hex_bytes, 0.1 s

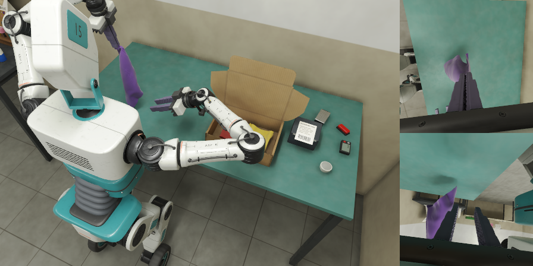R -188 868 865, -83 47 30, -33 0 -94, 36. L -350 667 1024, 8 97 22, 33 -24 92, 3. Base. Camera 1018, 0 77 63, 100 -1 0

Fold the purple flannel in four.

800800800800800800B85800800800800800800F97800800800
